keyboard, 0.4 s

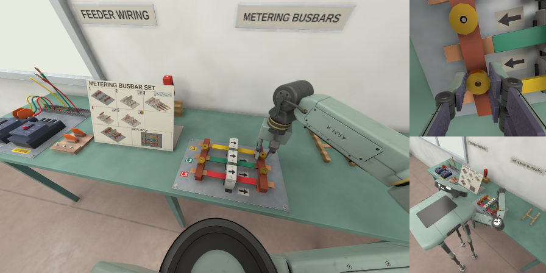R 227 422 327, -1 100 0, -92 -1 39, 26. Base. Head 12 45. Camera 501, 0 71 71, 100 0 0

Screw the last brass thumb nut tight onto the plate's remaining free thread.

> a1 e51 x8
